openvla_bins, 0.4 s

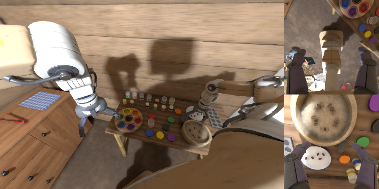R 399 183 720, 0 75 67, -99 -11 13, 105, tips 0 -61 146, 0 60 147. L -166 126 390, 0 74 67, 85 -35 39, 126, tips 0 75 146, 0 -74 147. Base. Head -32 42. Camera 746, 0 -74 -67

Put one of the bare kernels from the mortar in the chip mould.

145 165 137 129 121 123 158 128 134 127 128 117 124 128 128 128 128 128 128 255 128 128 128 128 128 128 128 128 128 128 128
